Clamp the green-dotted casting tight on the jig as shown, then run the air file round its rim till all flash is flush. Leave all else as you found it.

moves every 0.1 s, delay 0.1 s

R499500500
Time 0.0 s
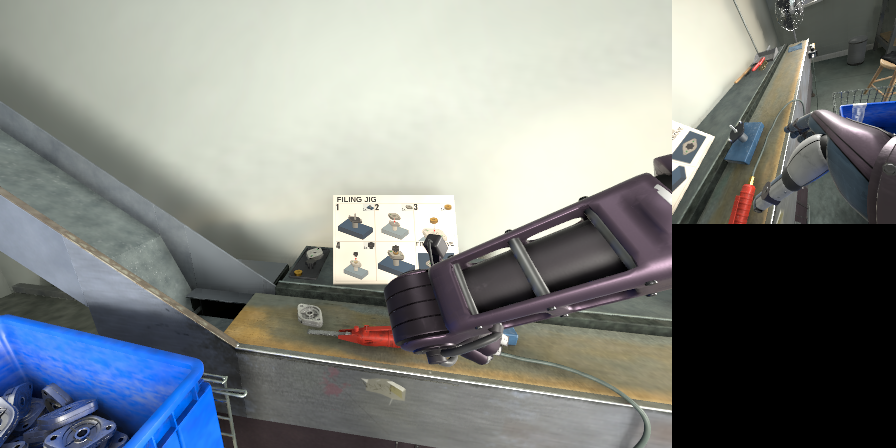C519 R546570337503556583595525479081t513490603i518589604m503590605r489590602l476588586e566504274 E501519

R499498500
R499492499e500493500
R499484499e500485500
R499478499e500478500
R499473500e501476498
R499472500e501476497
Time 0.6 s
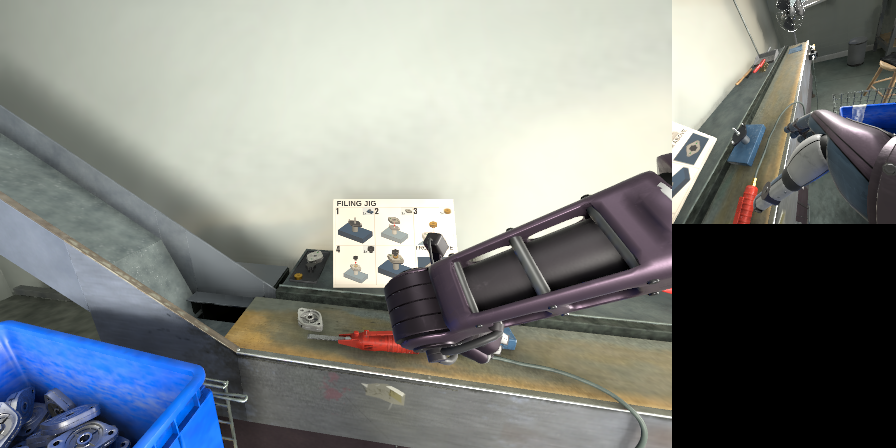C519 R546569337503556583595525479081t513490603i518589604m503590605r489590602l476588586e566503274 E501519

R499475499e501478498
R499477499e500478499
R499478499e500478500
R499478500e500478501
R499479500e500478501
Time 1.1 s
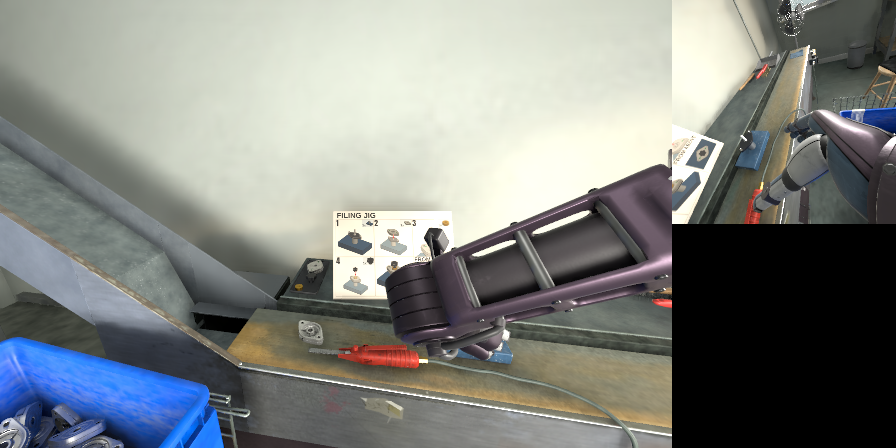C519 R546568337503556583595525479081t513490603i518589604m503590605r489590602l476588586e566502273 E501519

R499478500e500478501
R499477499e500477500
R499476499e500477500
R499479499e500478501
R499484500e499481504
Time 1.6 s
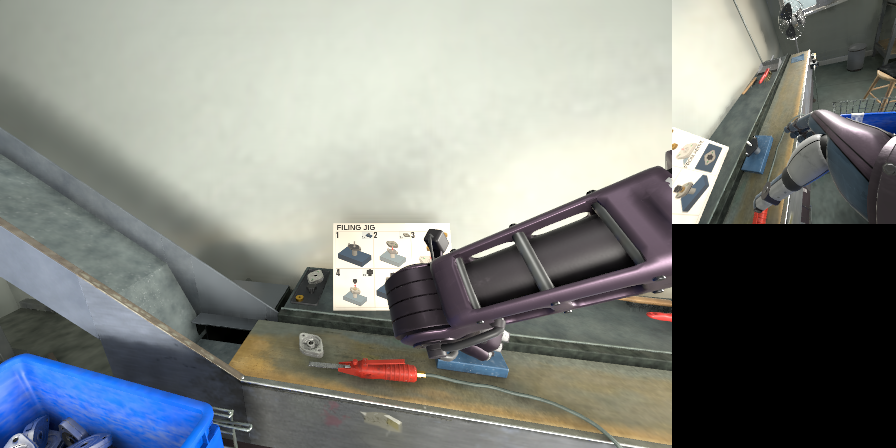C519 R546568337503556583595525479081t513490603i518589604m503590605r489590602l476588586e566504274 E501519

hold
hold
hold
hold
hold
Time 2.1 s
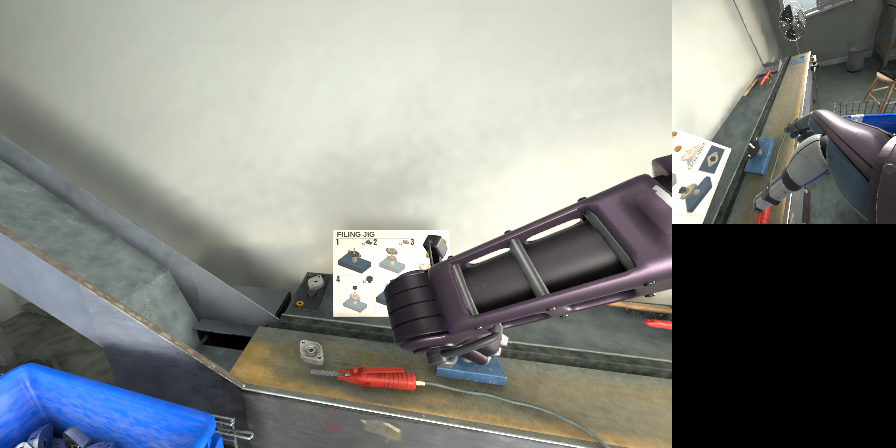C519 R546570337503556583595525479081t513490603i518589604m503590605r489590602l476588586e566504275 E501519

hold
R495501504501499505500e500498499
R490502510503498511500e503501500
R488503515504497515500
R488504517505497517500
R489503518505497518500
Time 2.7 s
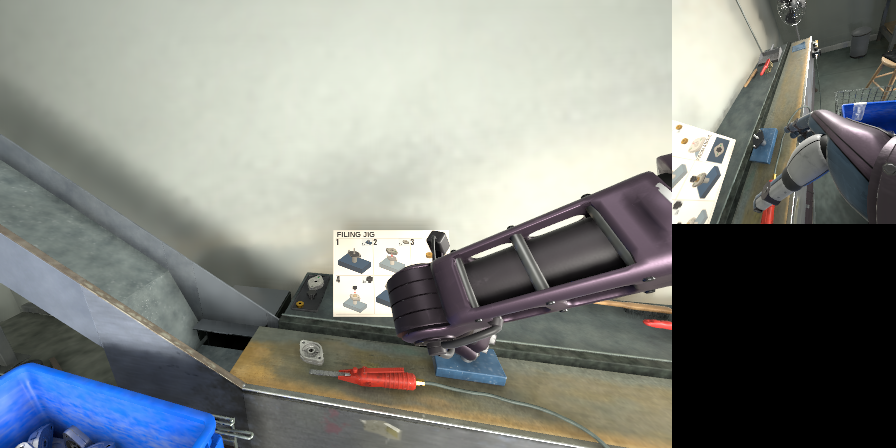C519 R543571342493553585590539483081t513490603i518589604m503590605r489590602l476588586e569506276 E501519

R489502518505497519500
R489500518505497519500e522517506
R490499517505498519500e525522507
R491498518505498519500e527526508
R492497518506498519500e526528507
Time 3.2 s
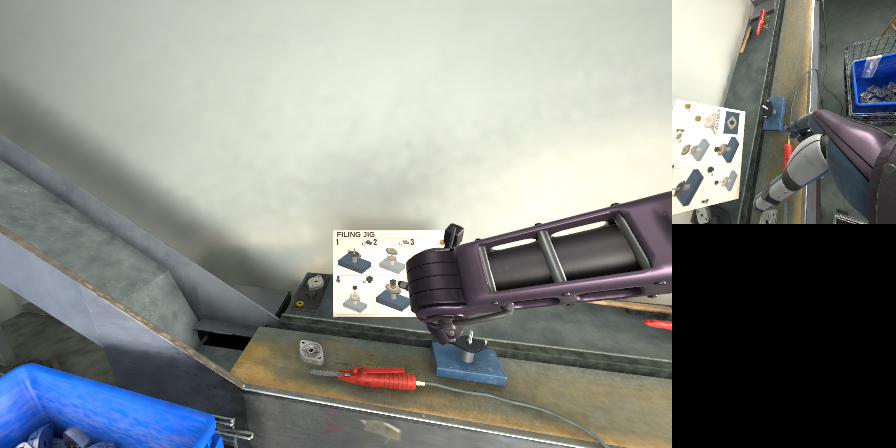C519 R537571352473539588571570491081t513490603i518589604m503590605r489590602l476588586e579515279 E501519

R493495518506498519500e524528506
R494494517506498519500
R495493516506498519500
R496493516507498518500
R498491516507498518500
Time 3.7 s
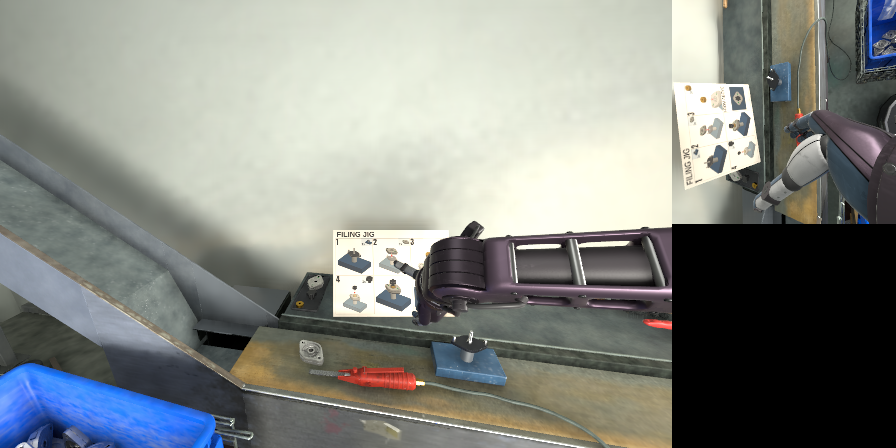C519 R534568360461522590548588499081t513490603i518589604m503590605r489590602l476588586e588526281 E501519

R500490516507499518500
R502489515507499519500
R504488515507499519500
R506488514507499518500
R508487514507500518500e511512495
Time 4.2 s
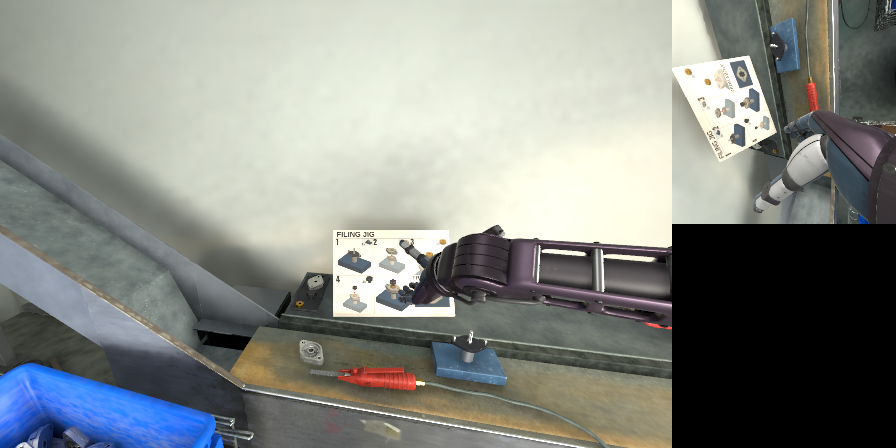C519 R535562369457496590515598511081t513490603i518589604m503590605r489590602l476588586e595535280 E501519

R510486512508500518500
R512485512508499518500
R514485510508499518500
R516485510509500518500
R518485508509500518500
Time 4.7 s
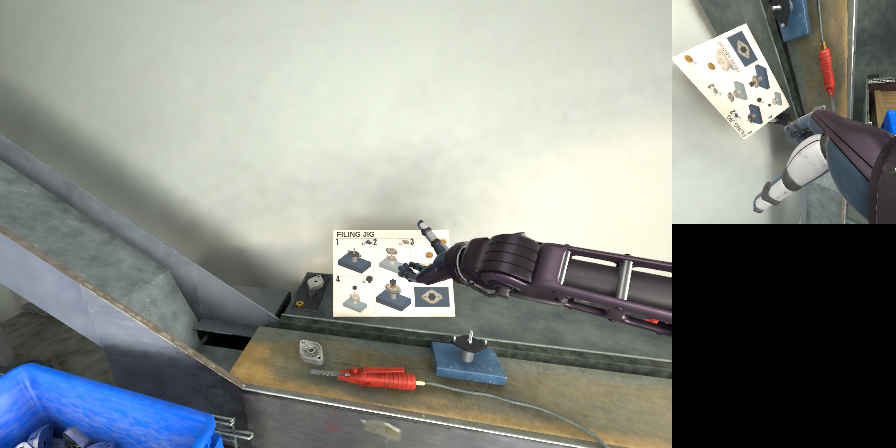C519 R542554375461472588484596524081t513490603i518589604m503590605r489590602l476588586e600542278 E501519

R520485507509500517500
R521484505509499517500
R522483504510499517500
R522483502510499517500
R522483500510499517500
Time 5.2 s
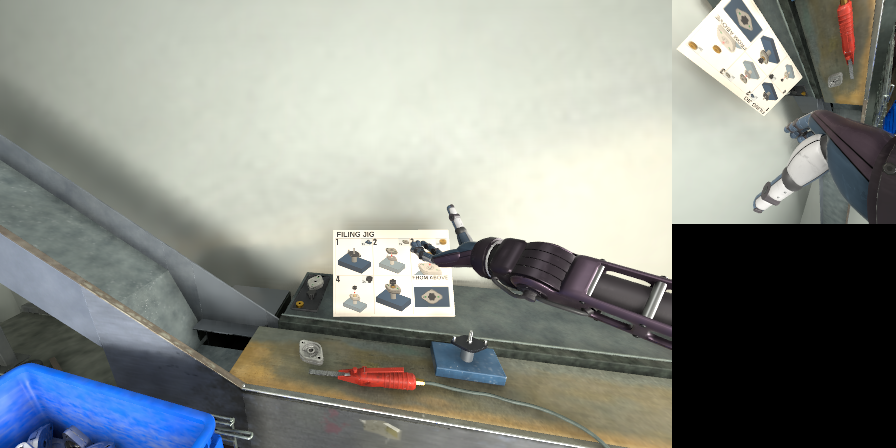C519 R552546378471451582459584536081t513490603i518589604m503590605r489590602l476588586e605551275 E501519

R520482498510499517500
R519481497510498517500
R514482496510497517500
R509482495509497517500
R502484494507496517500
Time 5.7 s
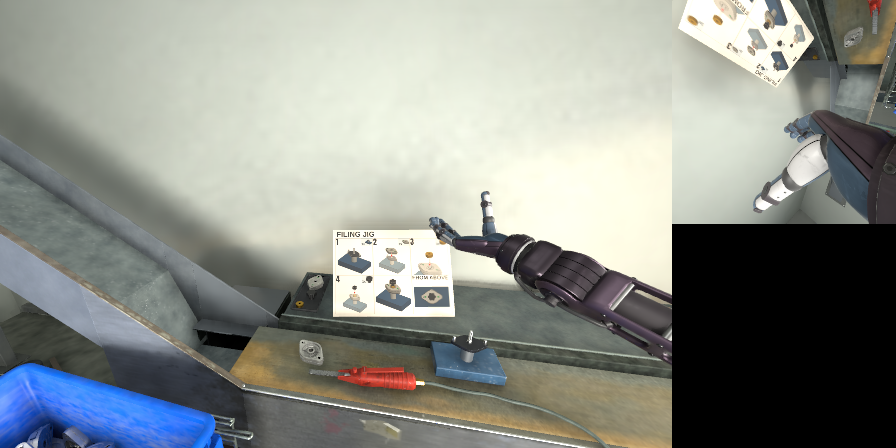C519 R561537377486432572436562545081t513490603i518589604m503590605r489590602l476588586e607564274 E501519

R497484494506495518500
R494487493504495519500
R494491493502496519500
R496495493500496519500
R498498493499497519500e485537507
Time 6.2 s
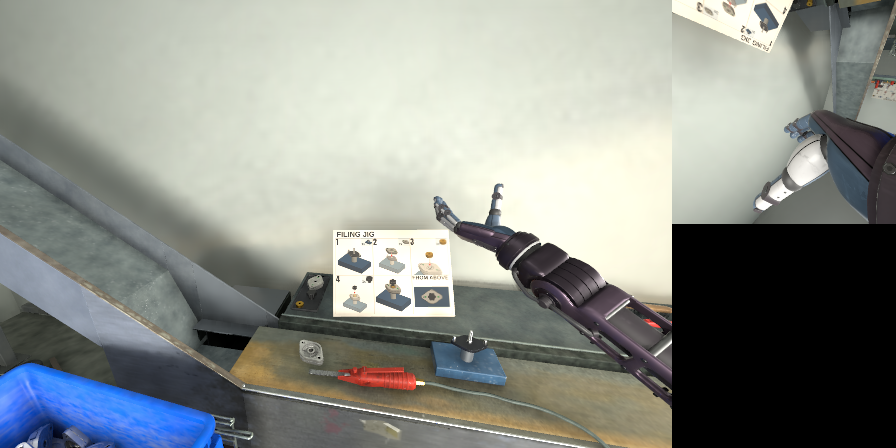C519 R561531374505427568415533542081t513490603i518589604m503590605r489590602l476588586e602581278 E501519

R502501492498497519500e484536505
R505504492497498518500e485534502
R504504494498499512500
R501501497499500505500
hold
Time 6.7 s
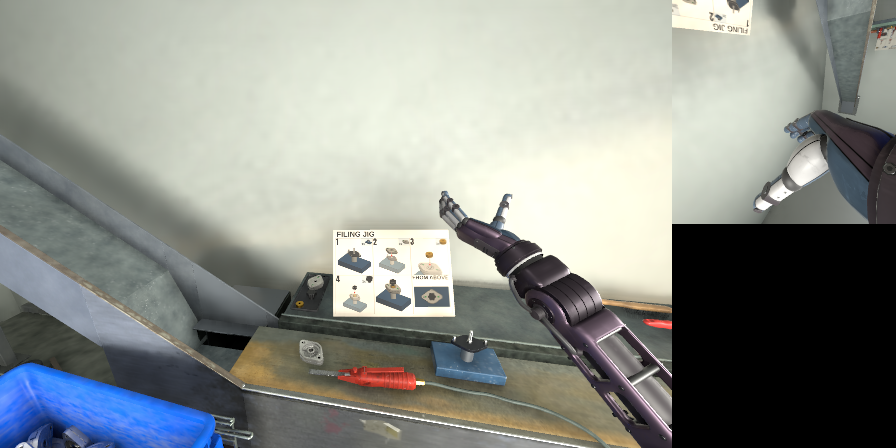C519 R563533372520433572409514538081t513490603i518589604m503590605r489590602l476588586e597593279 E501519

hold
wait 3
R498499498
R497499498
hold
hold
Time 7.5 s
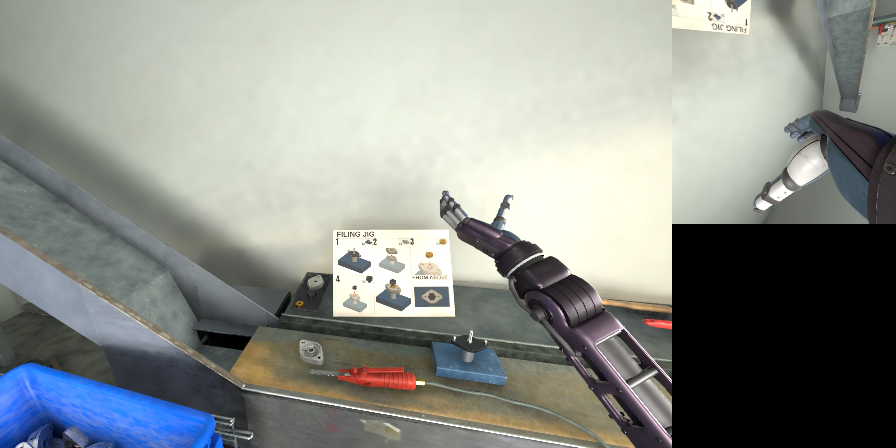C519 R563532371520433572409514538081t513490603i518589604m503590605r489590602l476588586e596594279 E501519

hold
R499499499
B503499507
B508497518
B514496532
B519494545
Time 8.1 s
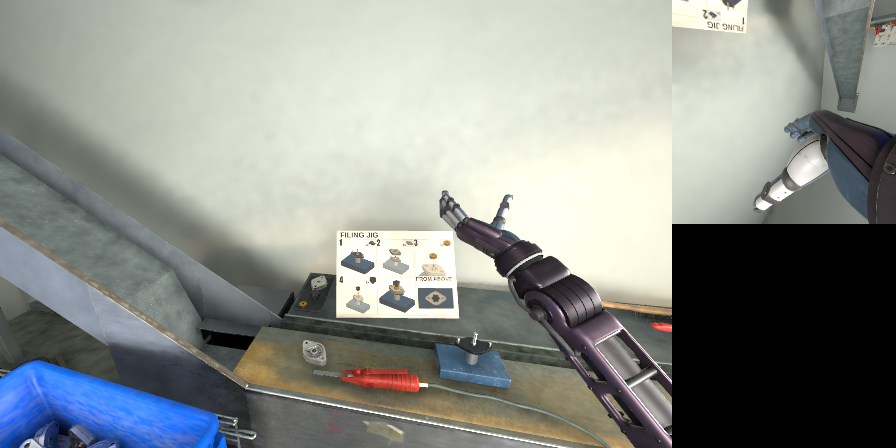C519 R563532371520433571409514538081t513490603i518589604m503590605r489590602l476588586e596593282 E501519

B524493556
B528492565
B531492572
B533491578
B534491578
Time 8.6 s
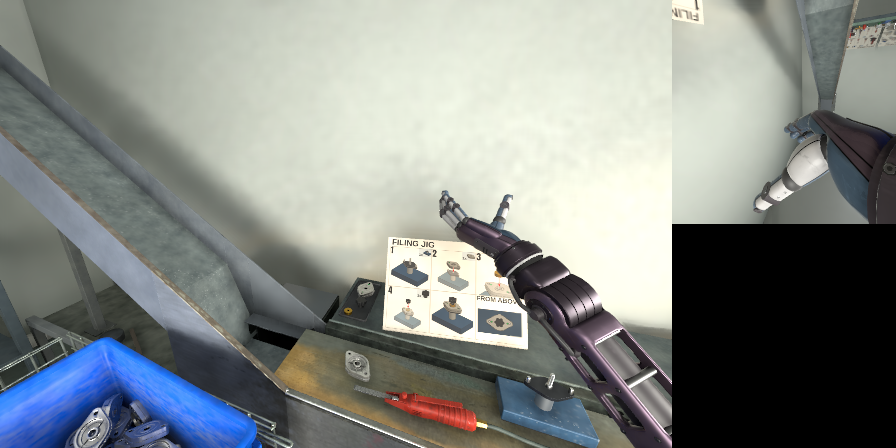C519 R563532371520433572409514538081t513490603i518589604m503590605r489590602l476588586e596593279 E501519

B534491578
B533491576
B530492571
B527493562
B523494553
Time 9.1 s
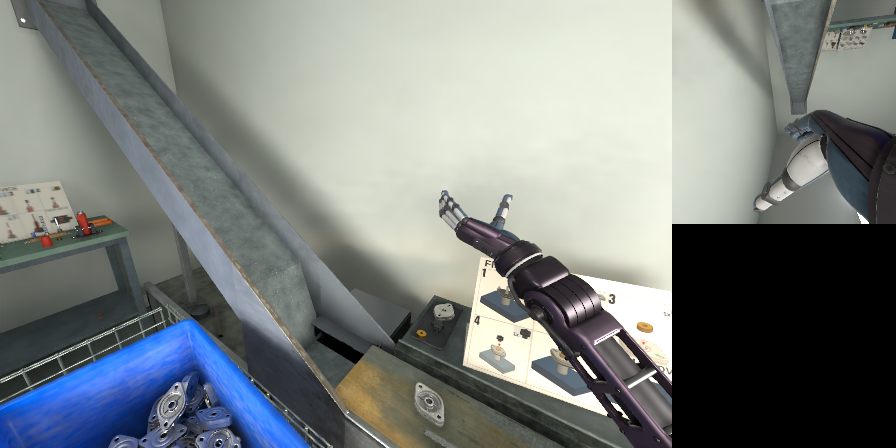C519 R563532371520433572409514538081t513490603i518589604m503590605r489590602l476588586e596593279 E501519

B517494541
B512496528
B506498515
B503498508
B503495513
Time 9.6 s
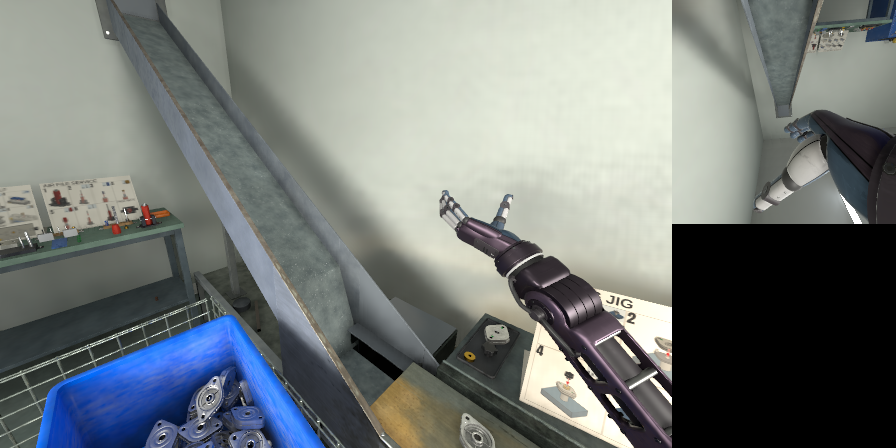C519 R563532371520433572409514538081t513490603i518589604m503590605r489590602l476588586e596594279 E501519

B507490526
B510486539
B514481551
B516478562
B519474571
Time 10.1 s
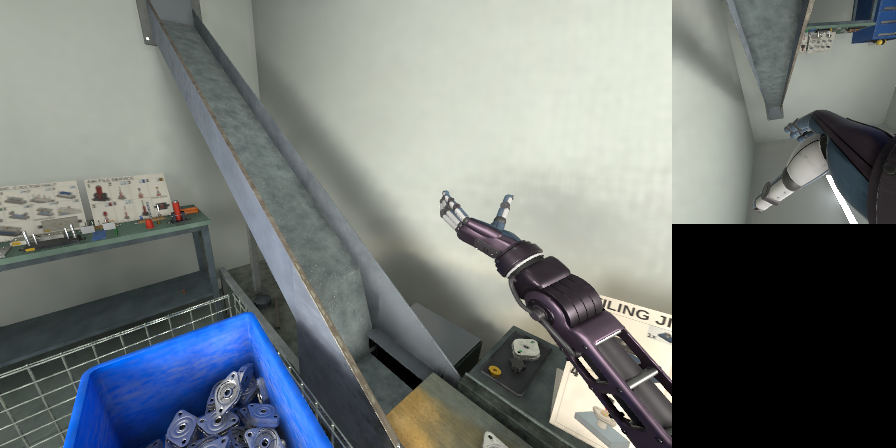C519 R563532371520433571409514539081t513490603i518589604m503590605r489590602l476588586e597593280 E501519

B520473575
B522472578
B522472579
B521473577
B519475572
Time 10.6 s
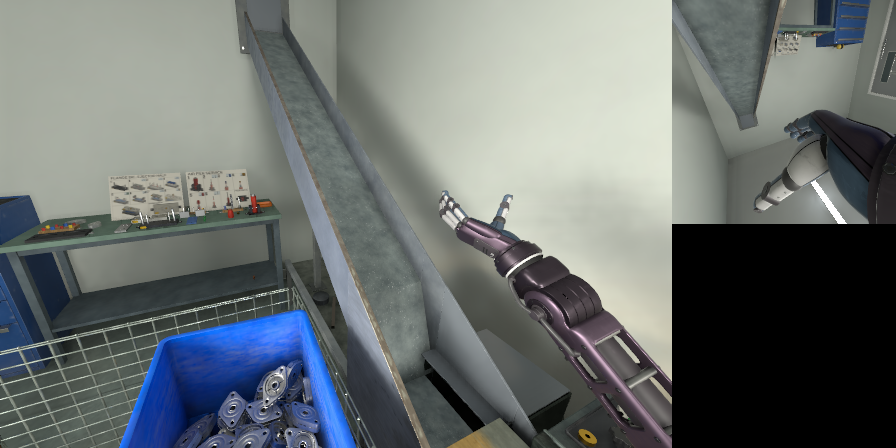C519 R563532371520433572409514538081t513490603i518589604m503590605r489590602l476588586e596593279 E501519

B518477565
B515479556
B512483546
B509488533
B505493519
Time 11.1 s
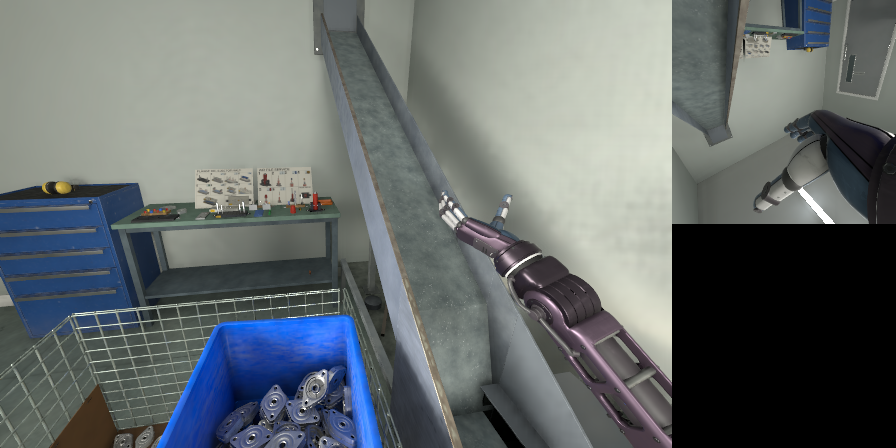C519 R563533371520433572409514538081t513490603i518589604m503590605r489590602l476588586e595594280 E501519

hold
hold
hold
hold
hold
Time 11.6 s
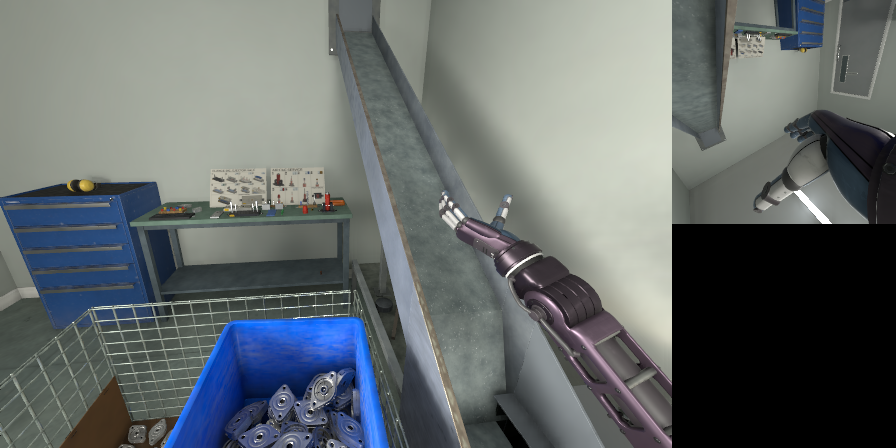C519 R563532371520433571409514538081t513490603i518589604m503590605r489590602l476588586e596593280 E501519

hold
hold
hold
E489504
E465511
E433521
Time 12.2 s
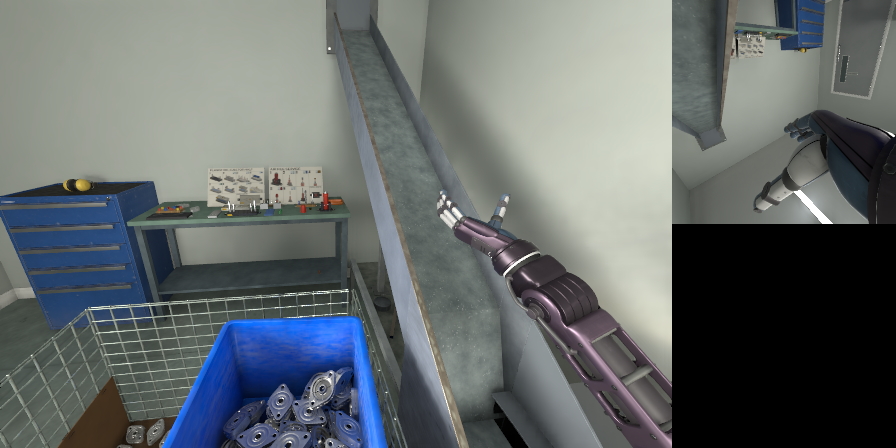C520 R557532374517433572407514535081t513490603i518589604m503590605r489590602l476588586e594593283 E499520

E399531
E372539
E353545
E345548
E348547
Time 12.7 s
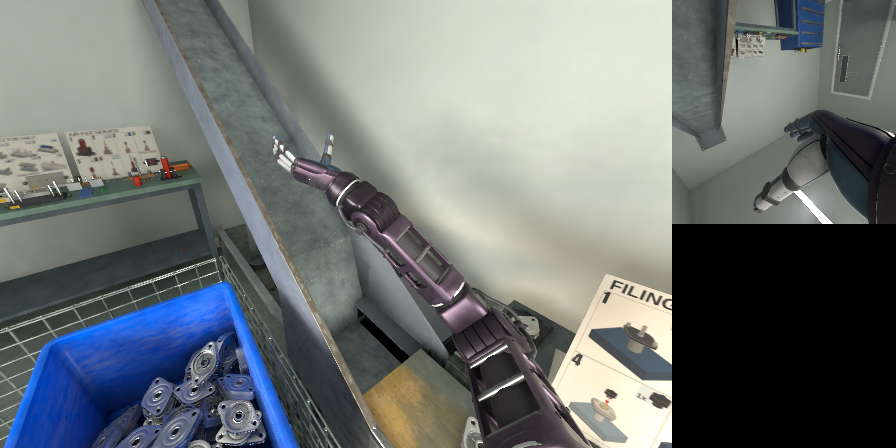C532 R458528378470433568405514472081t513490603i518589604m503590605r489590602l476588586e542589328 E462532

E363542
E387535
E421525
E455514
hold
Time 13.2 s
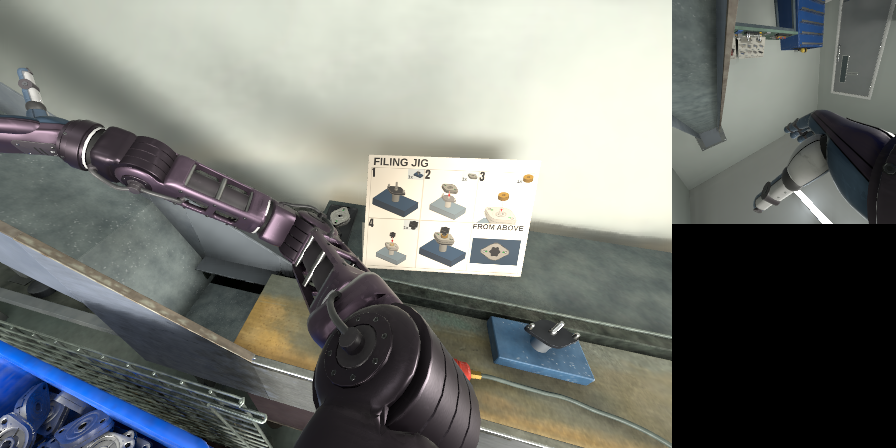C542 R384524332438433541435514425081t513490603i518589604m503590605r489590602l476588586e482585335 E429542

hold
hold
hold
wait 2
R504495509494501504500
R509490521488502508500
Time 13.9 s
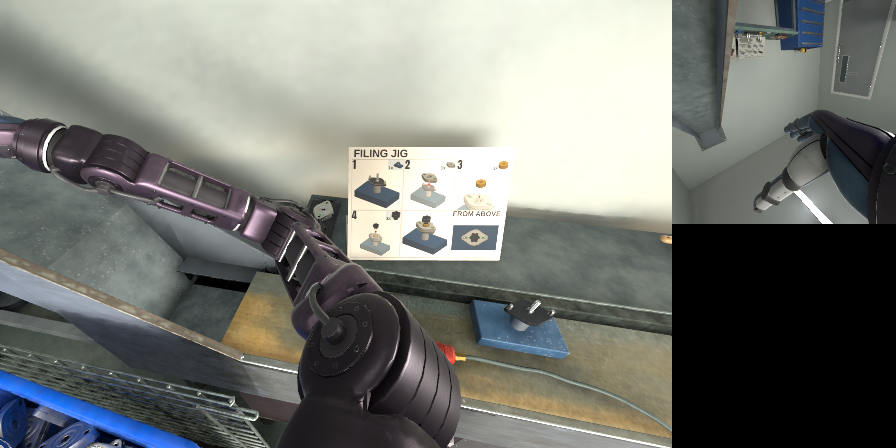C542 R383523333440433544435508424081t513490603i518589604m503590605r489590602l476588586e480586335 E428542

R513490531484502510500
R515492534483503511500
R518495536483504511500
R519497537484505512500
R521499538484505512500
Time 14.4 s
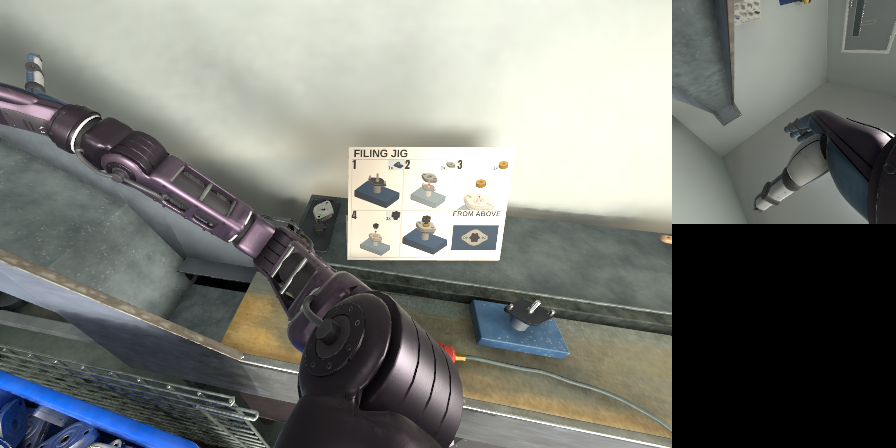C542 R392520352455439565433475430081t513490603i518589604m503590605r489590602l476588586e477594328 E428542

R523500538484505512500
R525502538484505513500
R526503537485506514500
R526505536486506514500
R527506535486506514500
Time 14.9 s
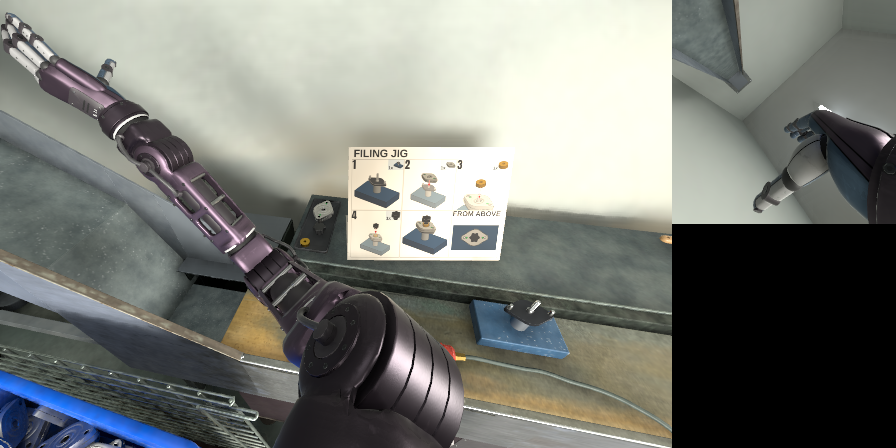C542 R404522371473450582437445446081t513490603i518589604m503590605r489590602l476588586e473601321 E428542

R528507533486506514500
R529508531486506514500
R529508529486506515500
R528508527487506515500
R527509524488506515500
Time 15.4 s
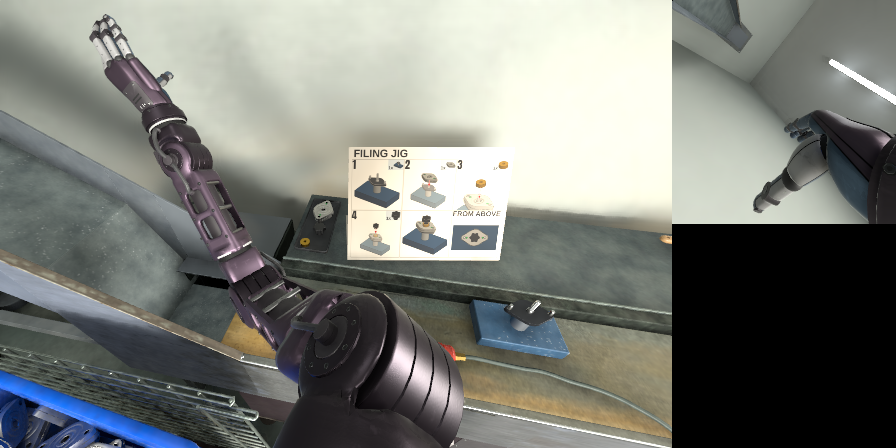C542 R418527388491467594449420467081t513490603i518589604m503590605r489590602l476588586e466603314 E428542

R527509522488507515500
R527510520488507516500
R526509518488506516500
R525508516489506517500e480489487
R524507514490506517500
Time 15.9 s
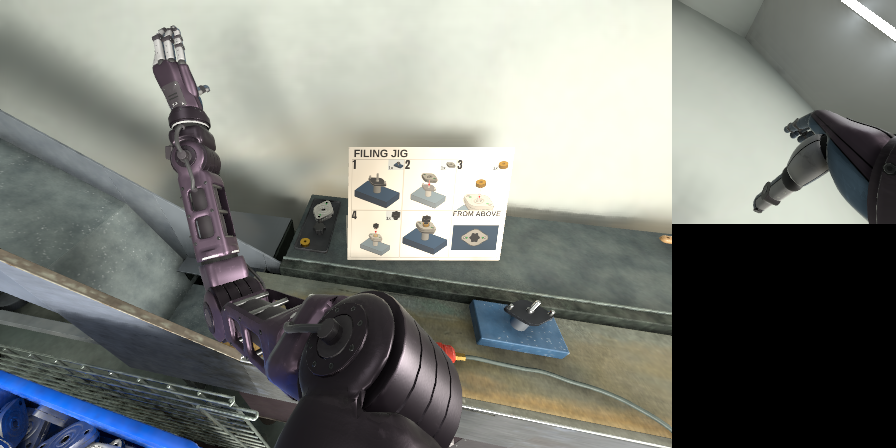C542 R432532398507486599471405489081t513490603i518589604m503590605r489590602l476588586e458600307 E428542

R523507512491506517500
R522507510491505517500
R520508508491505518500
R520509507491506518500
R519512507491506518500
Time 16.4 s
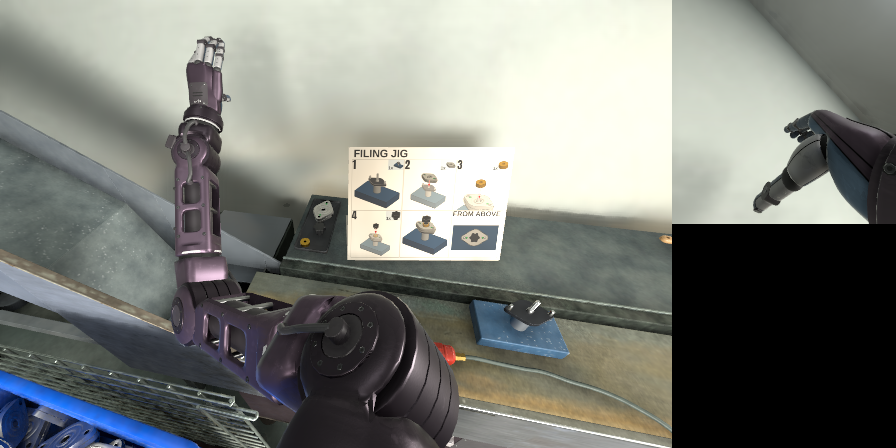C542 R441537403517504599497400504081t513490603i518589604m503590605r489590602l476588586e450594303 E428542

R519515507491505517500
R518519507490505517500
R518522507490505518500e489485495
R517525506490505518500
R517527505491505517500
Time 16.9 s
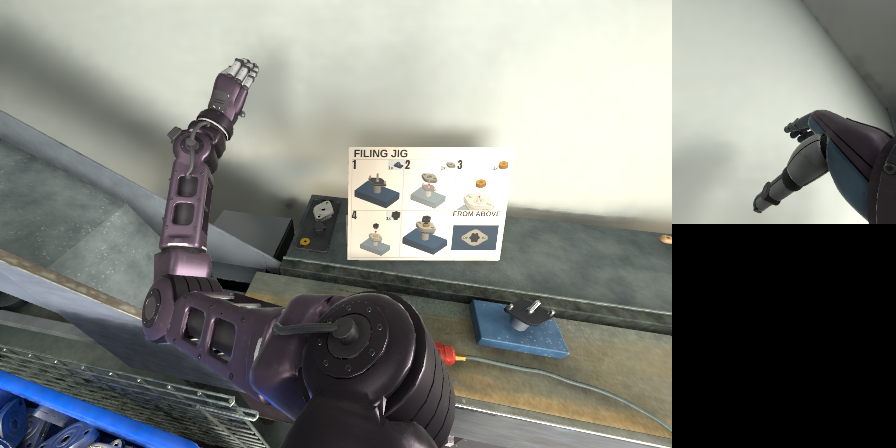C542 R451549408520528594530407521081t513490603i518589604m503590605r489590602l476588586e445587301 E428542

R518530505491505517500
R517532504491505517500
R517534503490505517500
R517536502490506517500e496492500
R517539502490507517500e498493501
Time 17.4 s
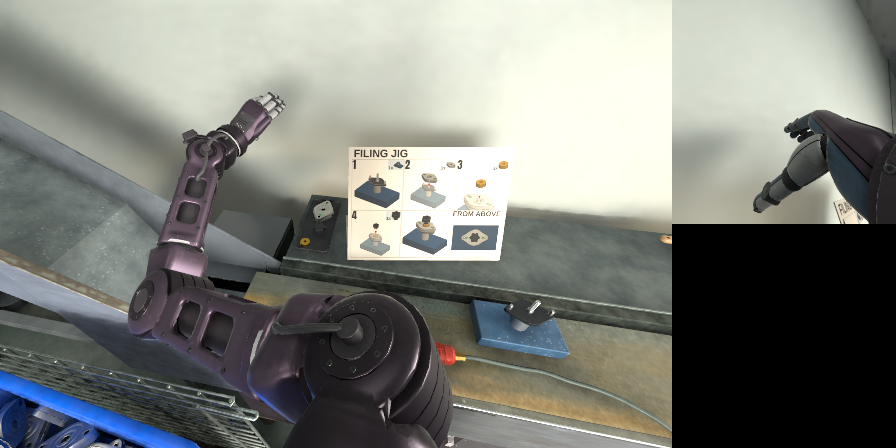C542 R459567410517548586558424531081t513490603i518589604m503590605r489590602l476588586e444585300 E428542

R517539501491507517500e499495503
R517540501491507517500e501496504
R518541499491507517500e501497505
R518542498492508517500e502497505
R517540497492507516500
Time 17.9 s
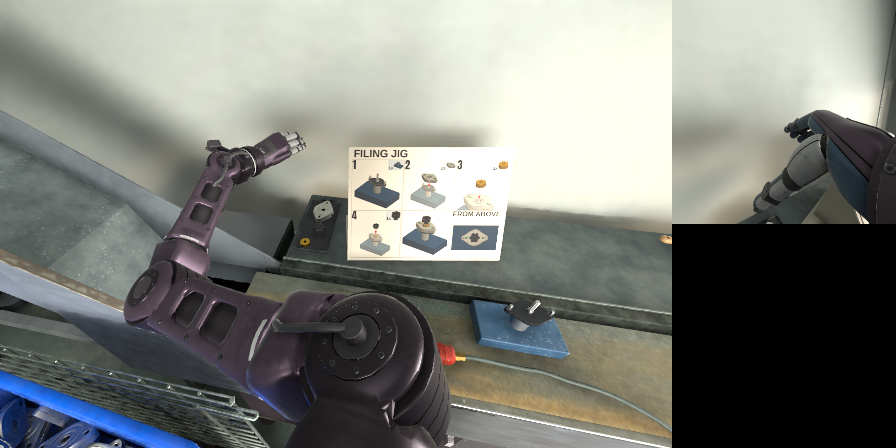C542 R466587410511563577578447532081t513490603i518589604m503590605r489590602l476588586e444583302 E428542

R511526498495505510500
R505510498497502504500
hold
hold
hold
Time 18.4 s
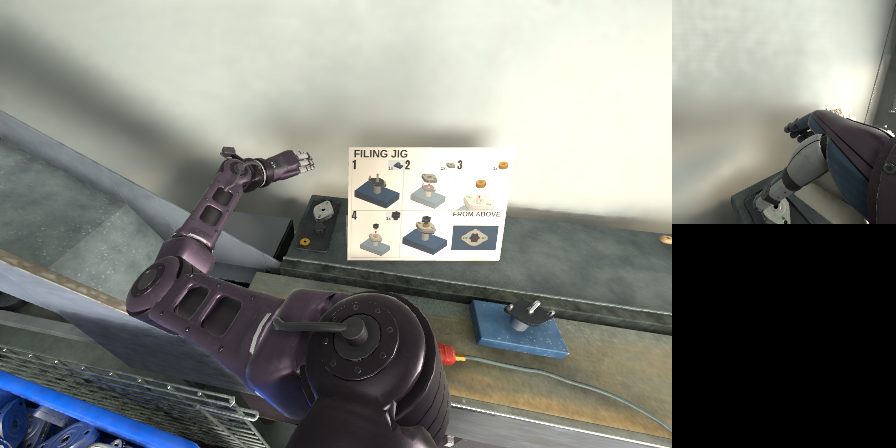C542 R469594410509568573584456531081t513490603i518589604m503590605r489590602l476588586e444583302 E428542

hold
hold
R501498500
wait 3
R507516497498504506500
R514533496495507513500
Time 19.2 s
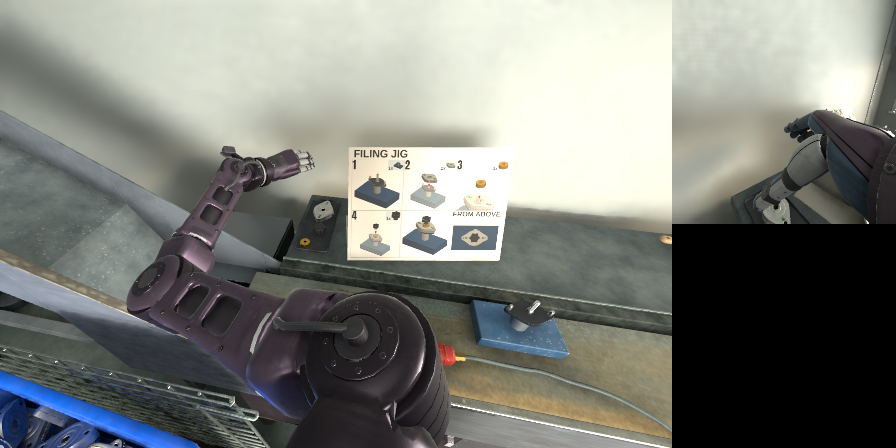C542 R470596410508569572585458531081t513490603i518589604m503590605r489590602l476588586e445583303 E428542

R519543495493509516500
R519542494492509516500e504497509
R519540492493510516500e504497510
R517537492494510515500e505498510
R514530493495508512500
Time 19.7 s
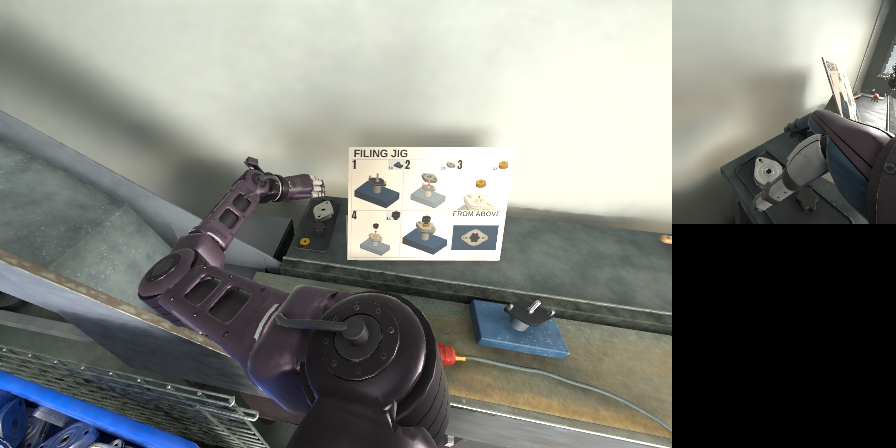C542 R478615408500577564596483520081t513490603i518589604m503590605r489590602l476588586e447583307 E428542

R513524494496507510500
R511519495497506509500
R509515496497505507500
R506509497498503504500
hold
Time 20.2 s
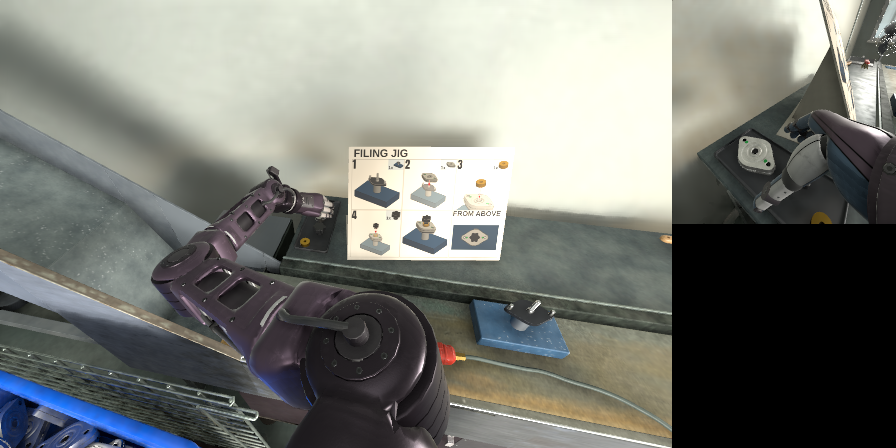C542 R483626405494581559599500510081t513490603i518589604m503590605r489590602l476588586e449583310 E428542

hold
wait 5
Ri501500500r500493501l500499501
Rm501500500r500468497l501483506
Ri502500500m502500500r501447476l505456499
Rr502454458l506447476
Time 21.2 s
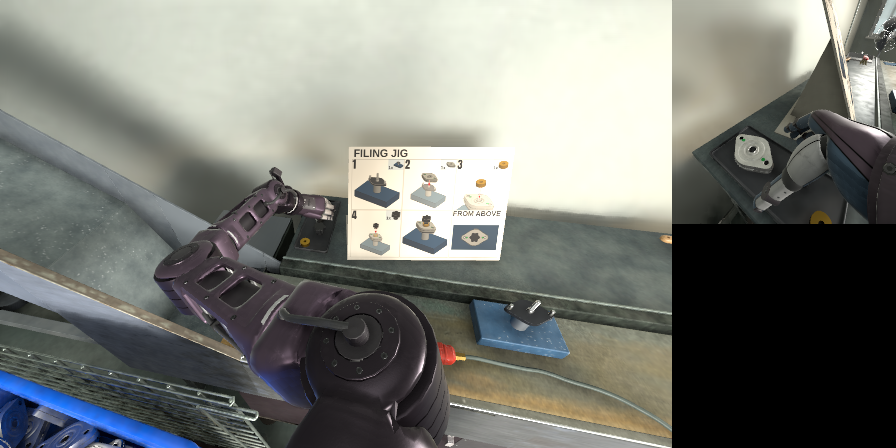C542 R483626405494581559599500510081t513490603i519589604m504590605r490558598l478569592e449583310 E428542

Rr501476461l504464460
Rr501495478
Rr500500491l500500485
Rr500500496l501500498
R501501502500499500500t500505501i500492501m500495500r500500497l500500498
